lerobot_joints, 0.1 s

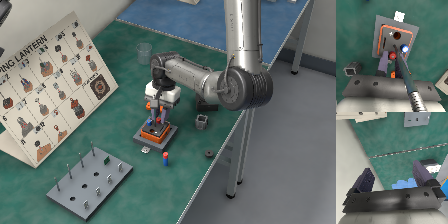R joints 47 16 -37 86 41 -115 38, 576 -150 359, 0 0 -100, 0 100 0, 94. L joints 37 25 -124 113 5 -81 -57, 154 94 65, 26 1 -96, 5 -100 0, 20. Torso joints 587. Base. Camera 1008 584 1046, -63 -34 -70, -47 88 -1
{"right_j1.pos": 47.1, "right_j2.pos": 16.5, "right_j3.pos": -37.3, "right_j4.pos": 86.4, "right_j5.pos": 41.2, "right_j6.pos": -115.1, "right_j7.pos": 38.3, "right_grip.pos": 100, "left_j1.pos": 36.6, "left_j2.pos": 24.9, "left_j3.pos": -123.8, "left_j4.pos": 112.7, "left_j5.pos": 5.3, "left_j6.pos": -81.4, "left_j7.pos": -57.4, "left_grip.pos": 21, "t1.pos": 586.9, "forward.pos": 0.0, "left.pos": 0.0, "turn_left.pos": 0.0}

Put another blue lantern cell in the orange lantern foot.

{"right_j1.pos": 47.1, "right_j2.pos": 16.5, "right_j3.pos": -37.3, "right_j4.pos": 86.3, "right_j5.pos": 41.2, "right_j6.pos": -115.1, "right_j7.pos": 38.3, "right_grip.pos": 100, "left_j1.pos": 38.0, "left_j2.pos": 25.9, "left_j3.pos": -123.2, "left_j4.pos": 118.4, "left_j5.pos": 6.3, "left_j6.pos": -85.6, "left_j7.pos": -57.9, "left_grip.pos": 21, "t1.pos": 587.0, "forward.pos": -0.2, "left.pos": 0.0, "turn_left.pos": 0.0}
